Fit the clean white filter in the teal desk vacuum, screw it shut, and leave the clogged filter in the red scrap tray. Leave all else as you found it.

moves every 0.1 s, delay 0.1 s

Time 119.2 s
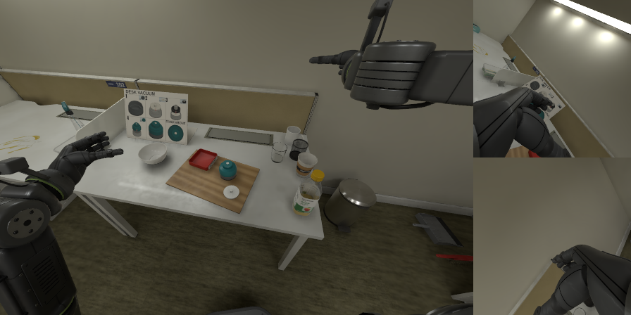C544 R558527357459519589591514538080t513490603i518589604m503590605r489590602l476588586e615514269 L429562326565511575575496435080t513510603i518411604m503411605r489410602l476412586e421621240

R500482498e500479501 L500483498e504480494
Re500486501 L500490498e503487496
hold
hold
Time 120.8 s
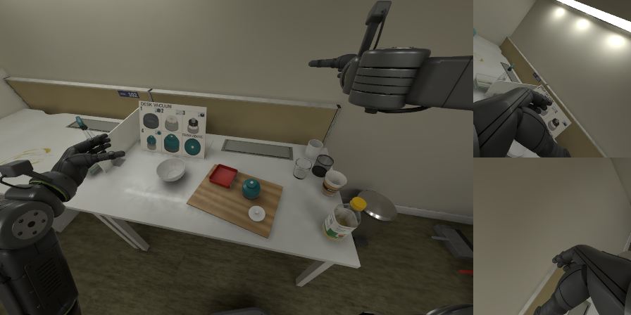C544 R558528357459519589591514538080t513490603i518589604m503590605r489590602l476588586e613515271 L429564326565511575576496435080t513510603i518411604m503411605r489410602l476412586e420623240

B532533500
B524525500
B515515500
hold
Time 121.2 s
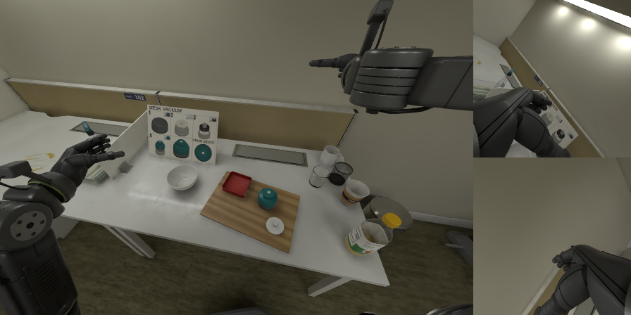C544 R558528356460520589591513538080t513490603i518589604m503590605r489590602l476588586e617516268 L429564326566511575575495434080t513510603i518411604m503411605r489410602l476412586e423623238

hold
hold
hold
hold
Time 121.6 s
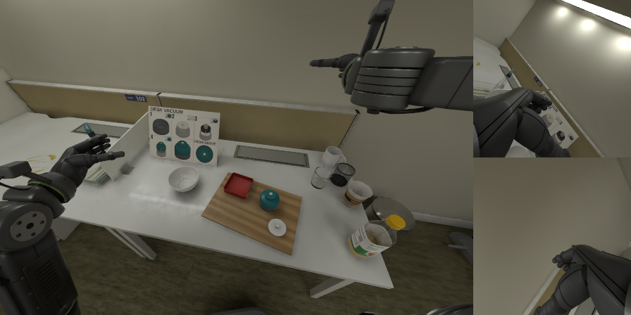C544 R558528357459519589591514538080t513490603i518589604m503590605r489590602l476588586e615516269 L429564326565511575575496435080t513510603i518411604m503411605r489410602l476412586e422623239

hold
hold
hold
hold
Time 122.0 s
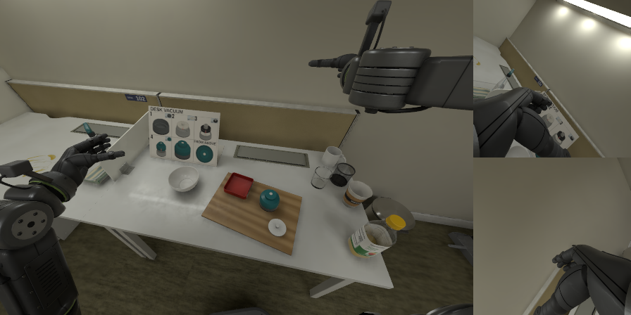C544 R558528357460519589591514538080t513490603i518589604m503590605r489590602l476588586e616515269 L429564326566511575575496435080t513510603i518411604m503411605r489410602l476412586e423623238

hold
hold
hold
Ri500501500
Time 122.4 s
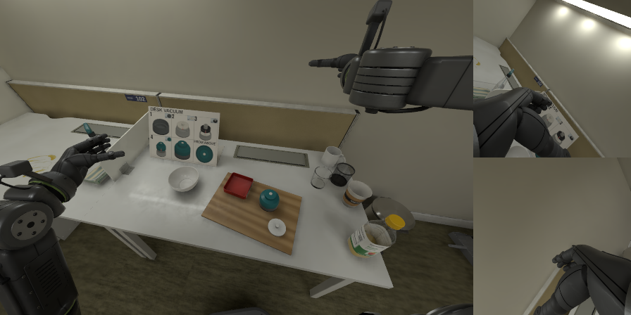C544 R558528357459519589591514538080t513490603i518589604m503590605r489590602l476588586e615515269 L429564326565511575575496435080t513510603i518411604m503411605r489410602l476412586e422623239

Rt500496499i500505498m500502499r500501500
Rt500489494i500512493m500509495r500506497l500502498
Rt499484490i500516489m500512492r500513492l500506496
Rt499484489i500516489m500518488r500514490l498513490
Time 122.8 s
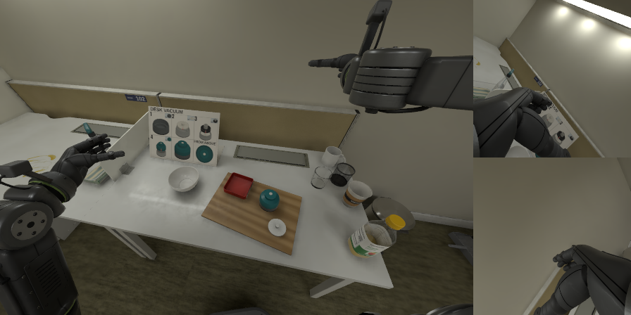C544 R558528357459519589591514538080t512482600i518596601m503595602r489593601l477588585e615515269 L429564326565511575575496435080t513510603i518411604m503411605r489410602l476412586e422623239

Rt499489491i500511491m500513491r500514489l498514487
Ri500506494m500508493r500510492
Rm500503497
hold
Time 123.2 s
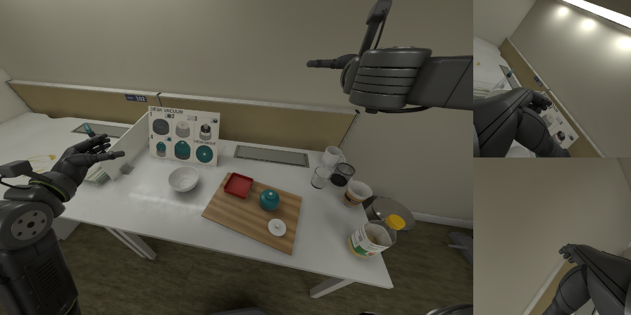C544 R558528357459519589591514538080t511469590i518610591m503610591r489610589l475601575e615515269 L429564326565511575575496435080t513510603i518411604m503411605r489410602l476412586e422623239

Rt501500499l499503497
R499502499499500500500
R496508501497499501500l499503496
R492517503493497502500l499503496
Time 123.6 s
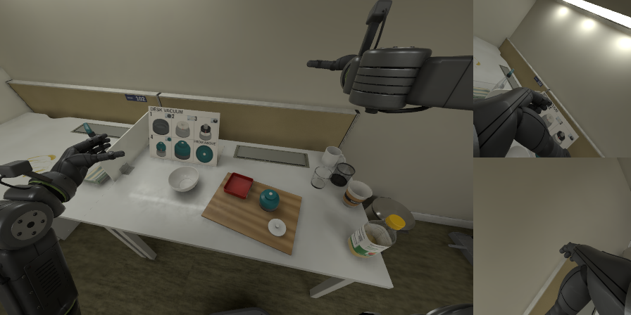C544 R558528357459520589591514538080t512469589i518610590m503611591r489611588l475603572e615515269 L429564326565511575575496435080t513510603i518411604m503411605r489410602l476412586e422623239

R488526505489495503500e497506512
R484537506485494504500e497510516
R480546506481492506500e496513520
R475556505477491508500l500501499e495515522
